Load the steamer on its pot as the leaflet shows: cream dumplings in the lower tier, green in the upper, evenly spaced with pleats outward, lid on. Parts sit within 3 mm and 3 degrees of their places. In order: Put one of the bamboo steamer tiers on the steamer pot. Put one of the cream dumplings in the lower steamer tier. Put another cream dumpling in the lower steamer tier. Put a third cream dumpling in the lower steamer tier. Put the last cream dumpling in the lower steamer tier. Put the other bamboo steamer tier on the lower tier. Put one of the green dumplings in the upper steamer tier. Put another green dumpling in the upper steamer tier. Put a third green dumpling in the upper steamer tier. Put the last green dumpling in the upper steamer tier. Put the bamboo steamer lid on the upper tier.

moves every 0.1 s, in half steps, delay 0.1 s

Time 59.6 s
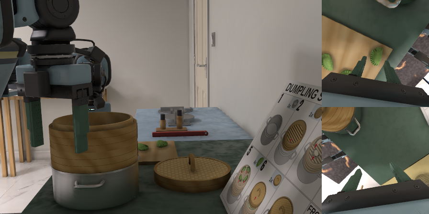C509 R457541383500600500589500455081e397492335 L446575513500600500403500475047e432513588

L499536498499500498497e502508499
L499526498
L497516500500500500487
hold
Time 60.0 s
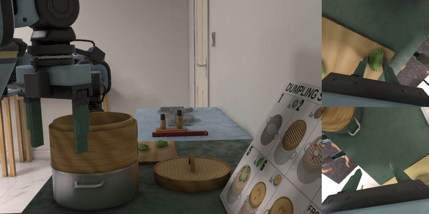C509 R457541383500600500589500455081e397492335 L446582512500600500403500474043e432515587

hold
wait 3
L500498500
L500480500
L502458499
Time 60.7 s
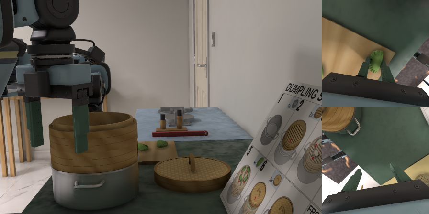C509 R457541383500600500589500455081e397492335 L445583512500600500403500474030e432516587

L505436493500502500500
L507420487500504497500
L513410474502506496500
L518408465502506496500e529450466
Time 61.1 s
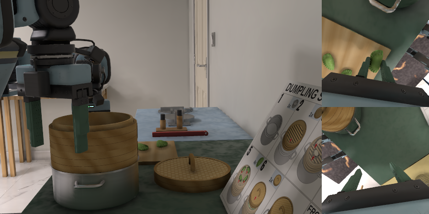C509 R457541383500600500589500455081e397492335 L446570511501600500403501476030e433511587

Re498494501 L520406461500506497500e530446460
L520408458500506497500e527448457
L520410455500506497500
L524412450502506496500
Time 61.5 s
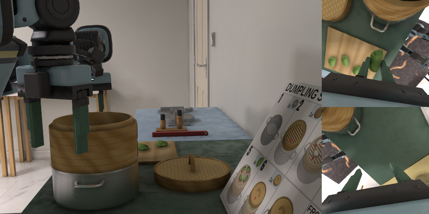C509 R457541383500600500589500455081e397491335 L450549503504600500402504481030e439500579

L528432436502508496500
L535452420500508497500
L541474410500506497500e536472414
L542492406499506496500
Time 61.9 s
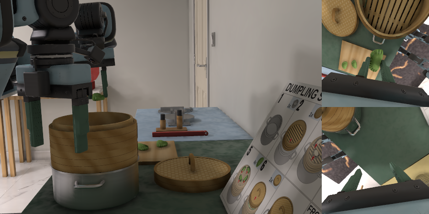C509 R457541383500600500589500455081e397491335 L456533488506600501401507486030e447491564

L544500405501506494500
L542502406501506494500
L539502412499506496500
L535504420499506496500e509494423
